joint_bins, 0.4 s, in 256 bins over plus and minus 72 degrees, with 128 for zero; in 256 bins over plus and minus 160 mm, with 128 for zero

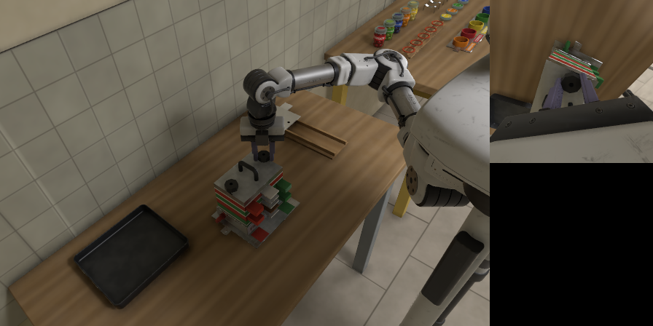R joints 39 95 -78 118 -80 98 -59, 633 144 161, 0 0 -100, -65 -76 0, 32. Torso joints 666. Base. Camera 52 582 856, 60 -39 -70, -60 -80 -7

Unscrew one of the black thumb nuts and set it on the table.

128 130 127 128 129 127 38 52 127 128 128 128
